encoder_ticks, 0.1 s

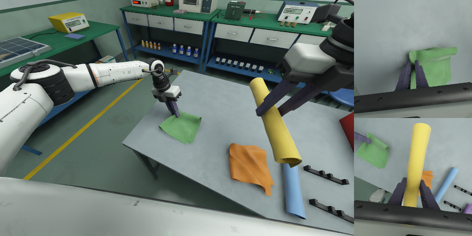R joints 126 55 -105 116 -67 89 60, 397 -217 1041, 7 7 -99, -1 -100 -7, 38. L joints 83 25 -96 72 -78 69 20, 536 72 817, -6 -31 -95, -38 -87 31, 12. Torso joints 332. Base. Head 8 52. Camera 144 10 1294, 61 9 -79, 14 -99 0
3476,2670,858,3366,1284,3063,2733,38,2989,2335,960,2863,1164,2835,2276,12,332,0,0,2048,2140,2639

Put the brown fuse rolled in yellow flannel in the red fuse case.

3477,2670,859,3364,1285,3065,2732,28,2983,2335,962,2860,1169,2832,2272,7,332,0,0,2048,2139,2639
